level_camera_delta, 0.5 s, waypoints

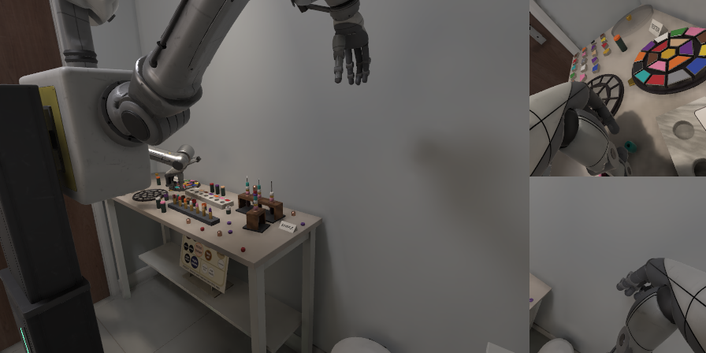R 210 -40 765, 0 100 0, 62 0 78, 104, tips 9 -10 133, 25 112 135, 7 113 135, -11 113 131. L -466 457 1382, 1 100 -1, 84 -1 -54, 10, tips 17 -32 122, 18 -70 124, 7 -47 80, -11 -43 72. Base. Camera 1298, -1 27 96, 100 2 0

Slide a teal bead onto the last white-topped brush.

R501500500 L498540500501501500501t500500500i500501500m500500500r500500499 B500500500
